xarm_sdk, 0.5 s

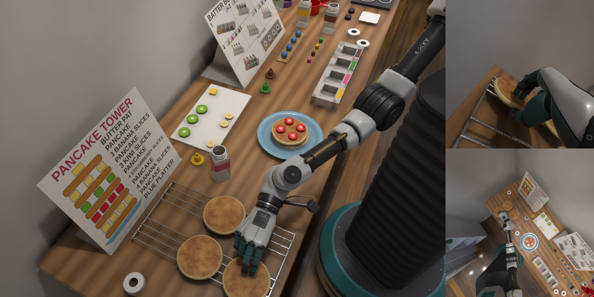R 698 -61 899, 49 29 -82, 70 43 57, 26, tips 15 25 125, 23 67 126, 6 65 126, -10 40 66, -21 39 60. Base. Camera 902 197 1760, -31 -55 -77, -85 53 -4
arm.set_servo_cartesian([698.1, -61.4, 899.2, 145.3, 0.1, 121.2])
arm.set_gripper_position(234)
arm.move_thumb(14.9, 24.7, 124.6)
arm.move_index(23.4, 67.1, 125.5)
arm.move_middle(5.9, 65.0, 125.9)
arm.move_ring(-9.6, 40.4, 66.1)
arm.move_little(-21.3, 39.0, 59.9)
base.move(0.0, 0.0, 0.0)

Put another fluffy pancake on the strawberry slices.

arm.set_servo_cartesian([695.0, -63.1, 903.8, 145.2, 0.1, 121.2])
arm.set_gripper_position(54)
arm.move_thumb(15.1, 34.9, 124.7)
arm.move_index(23.5, 55.7, 125.7)
arm.move_middle(5.9, 52.7, 125.1)
arm.move_little(-21.1, 39.0, 60.0)
base.move(-0.2, 0.0, 0.0)
